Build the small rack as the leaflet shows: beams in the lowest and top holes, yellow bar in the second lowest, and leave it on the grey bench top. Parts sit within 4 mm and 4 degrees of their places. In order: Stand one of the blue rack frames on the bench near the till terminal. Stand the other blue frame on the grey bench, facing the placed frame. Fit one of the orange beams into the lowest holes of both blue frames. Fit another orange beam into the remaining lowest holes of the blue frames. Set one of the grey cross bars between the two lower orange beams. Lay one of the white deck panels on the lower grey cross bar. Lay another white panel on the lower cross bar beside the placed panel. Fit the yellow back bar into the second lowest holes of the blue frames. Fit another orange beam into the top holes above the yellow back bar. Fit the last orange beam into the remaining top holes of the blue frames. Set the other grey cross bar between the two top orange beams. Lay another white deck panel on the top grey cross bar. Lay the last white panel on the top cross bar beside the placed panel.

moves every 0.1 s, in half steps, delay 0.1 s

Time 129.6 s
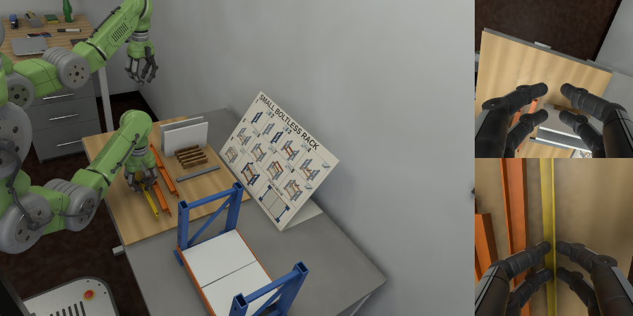C541 R447711439500600501415501448004t519489648i518509648m482509648r482492647e428651363 L433659523500600500566500575014t518515647i518485647m482485647r482515646e395623461

Rt500514495i500485493m500486493r500512495
Rt500522489i500472484m500474484r500524486
Rt500528483i500464476m500465476r500531478
R498504493i500466477m500467478r500531479
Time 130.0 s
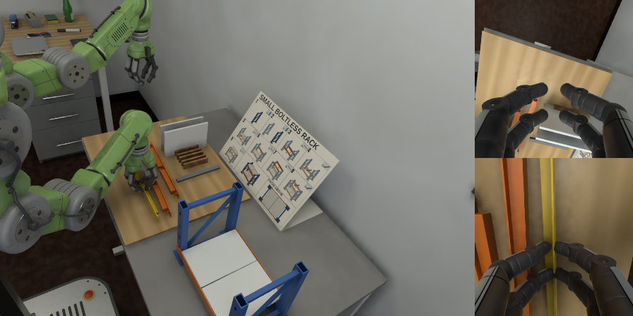C541 R448711439500600501415501448001t519490648i518507646m482506646r482494646e428651363 L433659523500600500566500575014t518515647i518485647m482485647r482515646e395623461

Rt500528483i500468479m500469480
Rt500528484i500469480m500470481
hold
hold
R497488495498502501500
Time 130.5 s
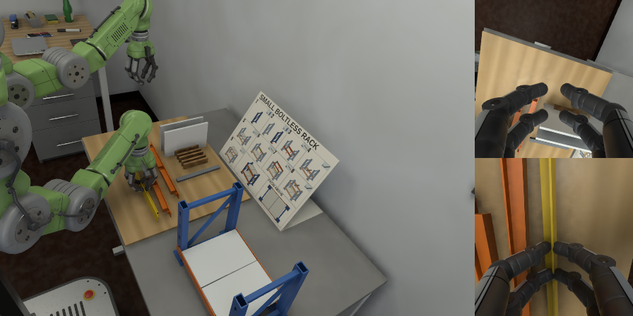C541 R448711439501600501415501448000t519490648i518506646m482506645r482493646e428651363 L432659523500600500566500575014t518515647i518485647m482485647r482515646e395623461

R500470494498504501500
R511456497500516500500t500528483
R524454496500530498500i500471482
R547454495500542498500
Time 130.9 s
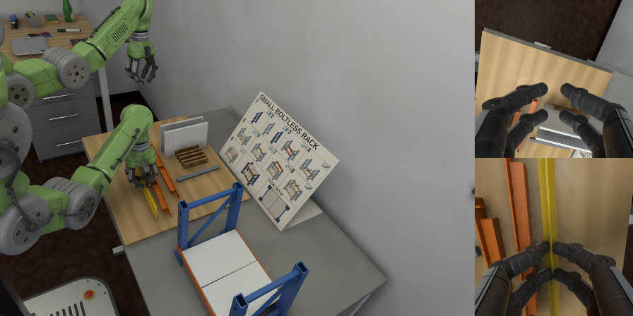C541 R449705438500600501411501455000t519490648i518505645m482505645r482493646e429650363 L432659523500600500566500575014t518515647i518485647m482485647r482515646e395623461

R567456494501550496500
R586460493501558496500
R599466492499564496500
R603472493499568496500
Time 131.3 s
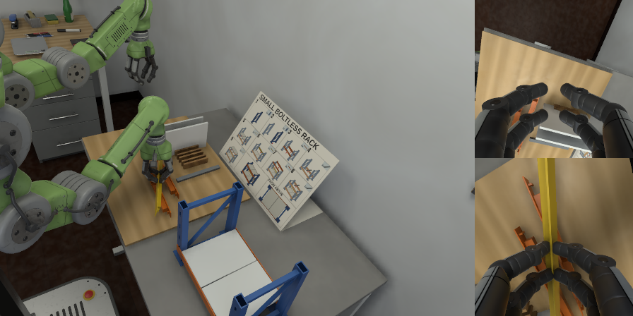C541 R465696437503600501400503493000t519490648i518505645m482505645r482493646e433647366 L432659523500600500566500575014t518515647i518485647m482485647r482515646e395623461

R601476492499568496500
R601480491499566496500
R600482488499566496500
R599484486499568496500
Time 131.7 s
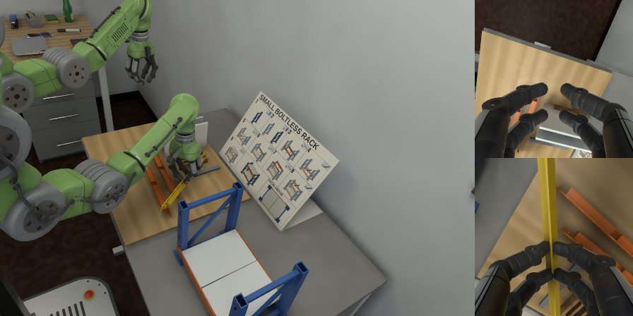C541 R487692436505600497409505542000t519490648i518505645m482505645r482493646e443643372 L433659523500600500566500575014t518515647i518485647m482485647r482515646e395623461

R597486483497566495500
R596486479497566495500t500529482i500472483m500471482r500532478
R595486475497566495500
R592486472499566498500
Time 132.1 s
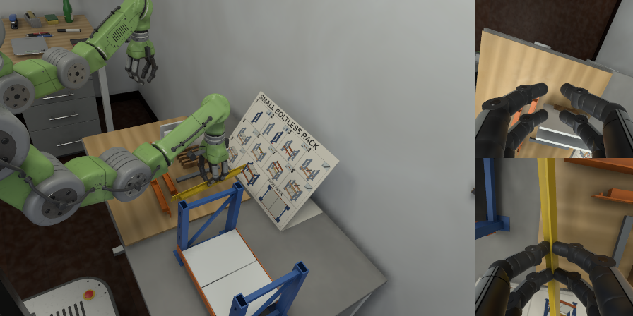C541 R508689433505600493440509580000t519490648i518505645m482505645r482493646e455638377 L433659523500600500566500575014t518515647i518485647m482485647r482515646e395623461

R589486467499566498500
R586488460497566497500
R582488453497566497500
R575488447497566497500
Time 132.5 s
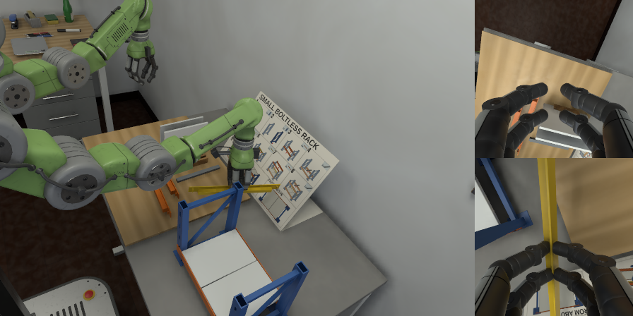C541 R527687426501599488485512598000t519490648i518505645m482505645r482493646e468629380 L433659523500600500566500575014t518515647i518485647m482485647r482515646e395623461

R571490440496566499500
R563492429498566500500
R555494419498568500500
R546498406496566499500i500472485
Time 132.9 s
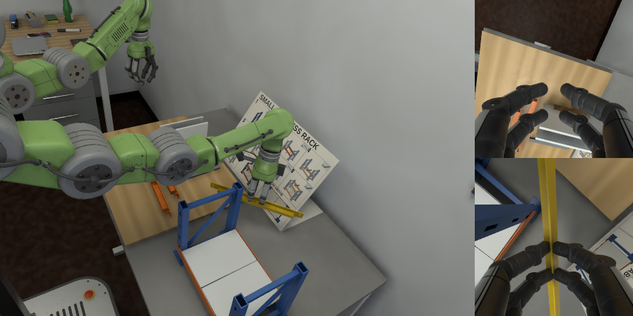C541 R542686413495599487534514593000t519490648i518505645m482505645r482493646e481621377 L433659523500600500566500575014t518515647i518485647m482485647r482515646e395623461

R539500396498564501500
R525506393498560501500
R514510396498554501500
R506516413498542501500
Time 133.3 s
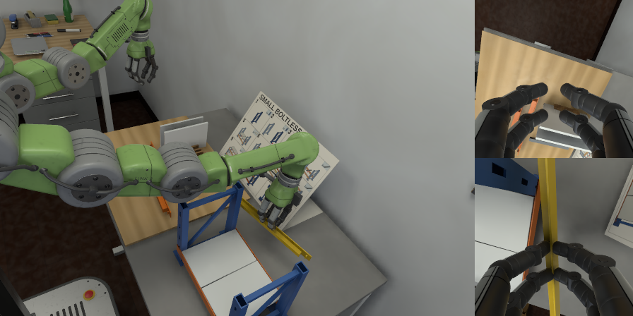C541 R550687392488599489572516568000t519490648i518505645m482506645r482493646e487621367 L433659523500600500566500575014t518515647i518485647m482485647r482515646e394623461

R499516432498530501500
R493518455498516500500
R492516473
R493508488
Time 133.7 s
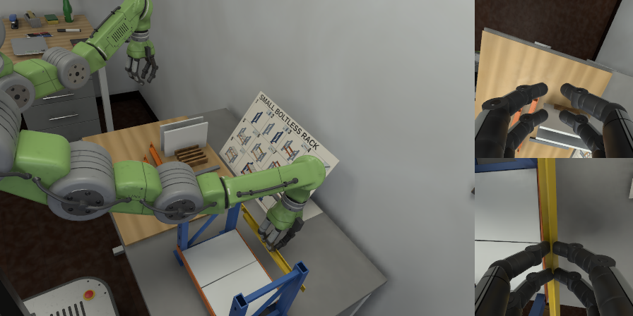C541 R550691379486599490583517553000t519490648i518505645m482506645r482493646e486627358 L433658522500600500566500575014t518515647i518485647m482485647r482515646e395623461

R497500495500500500500t500530481i500473485m500471483r500533478
R496498499
R496498499
hold
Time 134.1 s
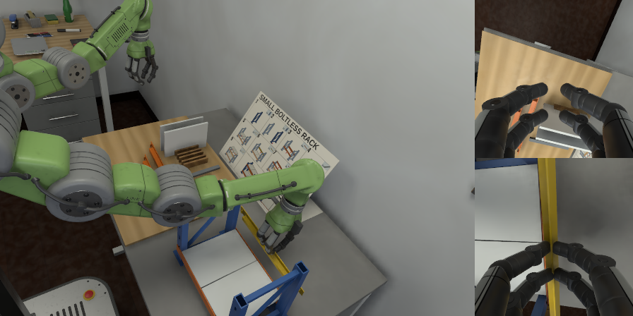C541 R550692378486598490583517552000t519490648i518505645m482506645r482493646e486628357 L433659523500600500566500575014t518515647i518485647m482485647r482515646e395623461

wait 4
R496496499
hold
hold
hold
R489498493
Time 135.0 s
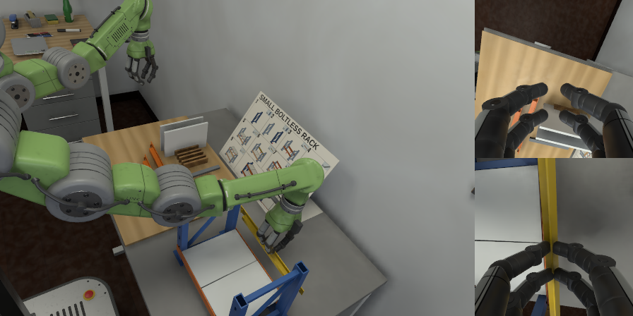C541 R550692378486598490583517553000t519490648i518505645m482506645r482493646e486628357 L433659523500600500566500575014t518515647i518485647m482485647r482515646e395623461

R482498489500502500500
R482498489t500530480i500474486m500472484r500533477
R486498490
R491498496500500502500
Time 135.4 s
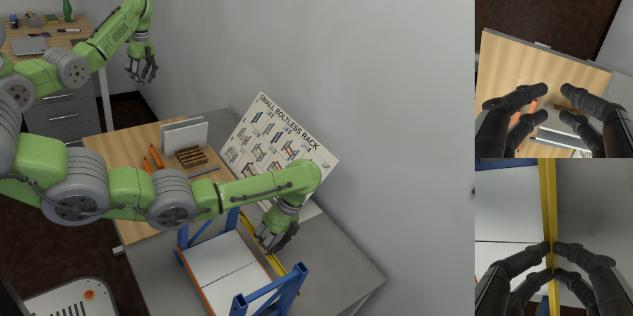C541 R547692377486598490584517552000t519490648i518505645m482506646r482493646e483631356 L433659523500600500566500575014t518515647i518485647m482485647r482515646e395623461

R495498497
hold
hold
hold
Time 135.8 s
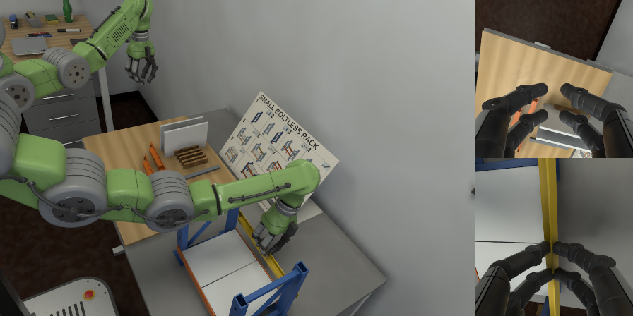C541 R546692376485598490584518552000t519490647i518505645m482506646r482493646e483631356 L433659523500600500566500575014t518515647i518485647m482485647r482515646e395623461

hold
R497496497495500503500
R495494497490500506500
R493496496493500504500
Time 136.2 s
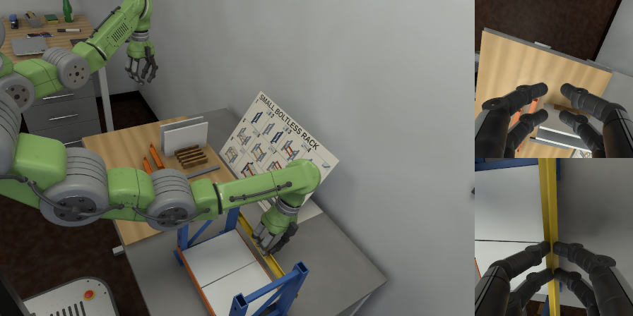C541 R546692376483598488583521551000t519490647i518505645m482506646r482493646e483631356 L433658522500600500566500575014t518515647i518485647m482485647r482515646e395623461

R493498496
R493500496
R493500494
R490500491
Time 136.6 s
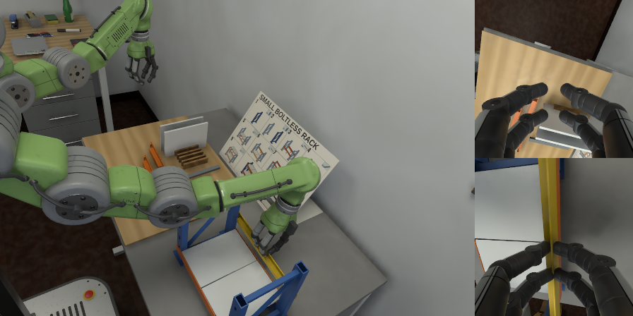C541 R545692376482597486583523551000t519490647i518505645m482506646r482493646e484630357 L433659523500600500566500575014t518515647i518485647m482485647r482515646e395623461

R487498493
hold
R493498496
R495502497t499530480i500473487
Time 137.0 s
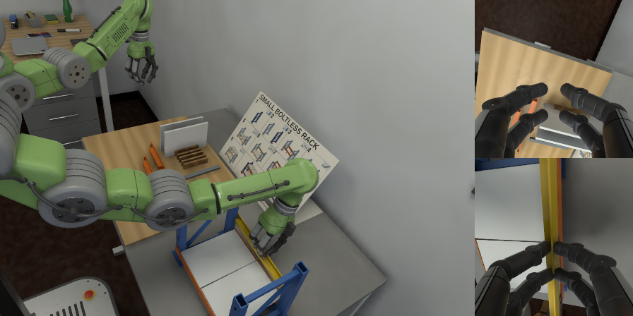C541 R544692375482597486583523551000t519491647i518506646m482506646r482494646e482631356 L433659523500600500566500575014t518515647i518485647m482485647r482515646e395623461

R495506497
R497508497
R499510498t500527482i500472484m500470482r500533476
hold
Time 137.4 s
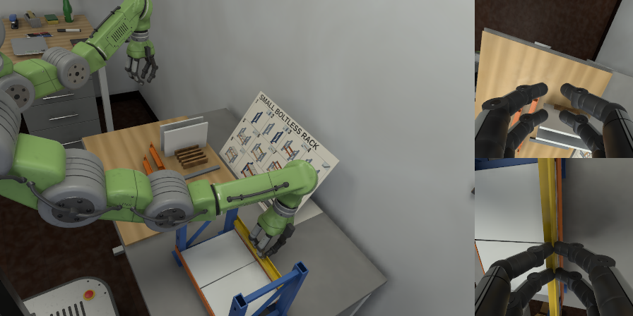C541 R544693375482597486583523551000t518494645i518506646m482507646r482494646e482632356 L432658522500600500566500575014t518515647i518485647m482485647r482515646e395623461

hold
hold
R497498497499500498500
R497492497501500494500
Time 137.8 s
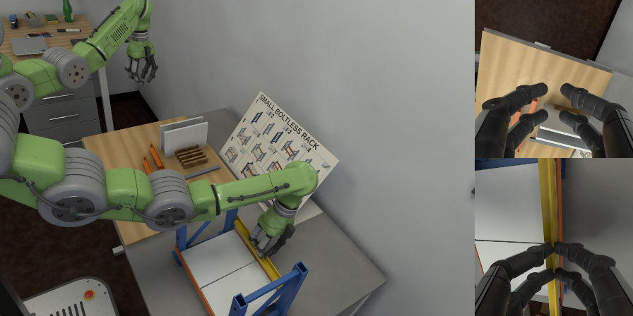C541 R544693375482597487583523551000t518494645i518506646m482507646r482494646e483631356 L432659522500600500566500575014t518515647i518485647m482485647r482515646e395623461

R500488500
R507486504499500496500
R512492509
R516496510
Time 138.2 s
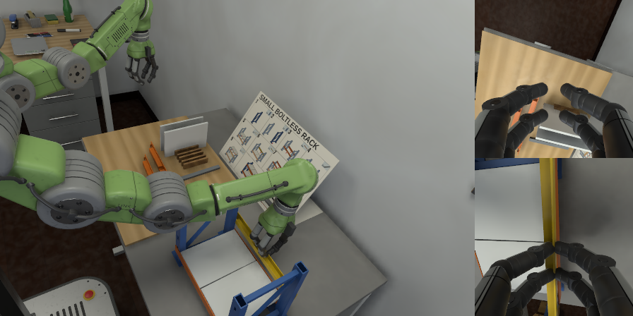C541 R545692375485598487583520551000t518495645i518507647m482507646r482494645e482632356 L433658522500600500566500575014t518515647i518485647m482485647r482515646e395623461

R516496510t500525483i500470483m500469481r500533476
R515498508
R507498504
hold
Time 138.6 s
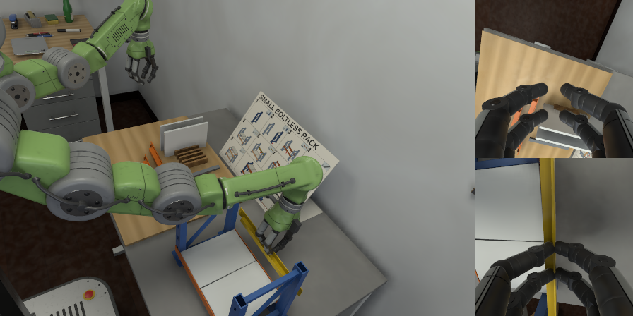C541 R549692378485598487583520551000t518495645i518507647m482507646r482495645e486628358 L433659523500600500566500575014t518515647i518485647m482485647r482515646e395623461

R496496499
hold
hold
hold
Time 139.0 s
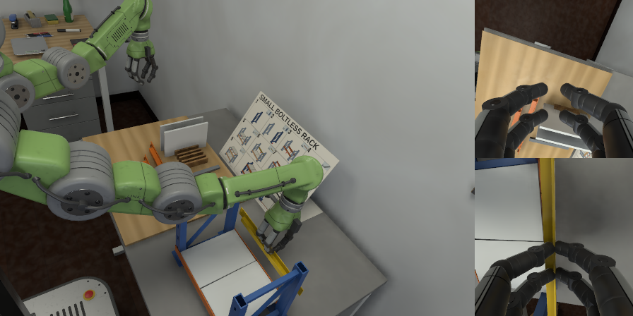C541 R549692378485598487584520551000t518495645i518507647m482507646r482495645e486627358 L433658522500600500566500575014t518515647i518485647m482485647r482515646e395623461

R491498494
R483496487t500524485i500469482
R481496487502502500500
R484496490
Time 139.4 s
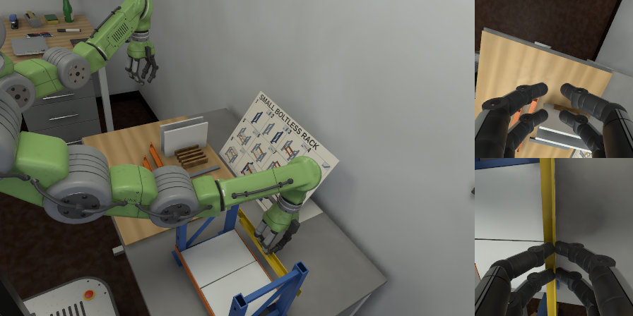C541 R547691377485598487584520551000t518495645i518507647m482507646r482495645e484629357 L433659523500600500566500575014t518515647i518485647m482485647r482515646e395623461

R487494493500500500500
R491496494
R493498496
R495500495
